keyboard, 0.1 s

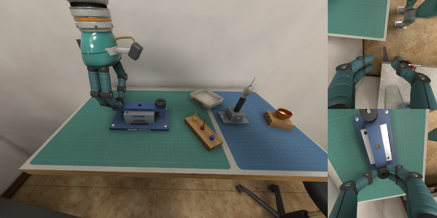R -123 165 240, -1 100 -2, -18 -2 -98, 20, tips 0 -19 145, 12 17 147, -12 19 147. L -338 109 103, 0 100 0, 2 0 -100, 38, tips 0 28 145, 12 -27 147, -12 -27 147. Base. Head 0 40. Camera 240, 0 64 76, 100 0 0

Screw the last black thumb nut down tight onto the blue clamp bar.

R> e12 l1 x15 thumb 0 2 -1 index 0 -2 0 middle 0 -1 0
